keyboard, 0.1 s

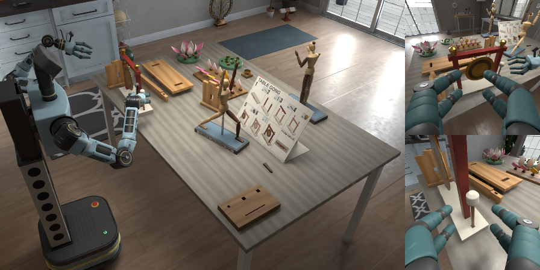R -336 1117 1757, 1 43 90, 100 0 -2, 62, tips 19 -40 131, 19 39 132, -19 39 131, -19 -38 131. L -641 935 1944, 91 37 16, 17 0 -98, 34, tips 18 25 131, 19 -25 131, -19 -25 131, -19 25 131. Base. Camera 1266, 1 62 79, 100 -1 0

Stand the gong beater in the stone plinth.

R> f2 s19 k3 z7
